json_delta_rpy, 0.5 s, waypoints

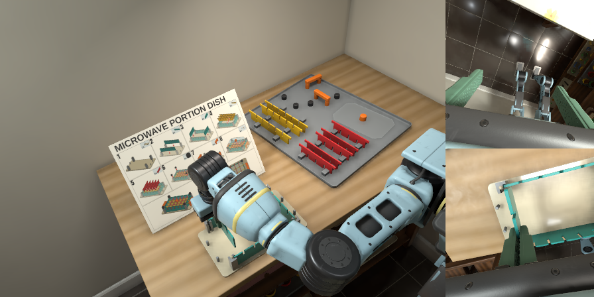R 444 -560 122, -1 0 -100, -99 17 1, 3. L 387 193 248, 0 0 -100, 0 -100 0, 110. Base. Camera 695 -97 905, -39 -60 -70, -76 64 -13

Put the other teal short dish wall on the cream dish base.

{"right": {"position": {"x": 16.9, "y": -0.5, "z": -11.7}, "grip": 0.00}, "left": {"position": {"x": 0.1, "y": 0.1, "z": -0.6}, "rotation": {"roll": 0.0, "pitch": 0.1, "yaw": 0.0}}, "base": {"forward": 0.2, "left": 0.0, "turn_left": 0.0}}
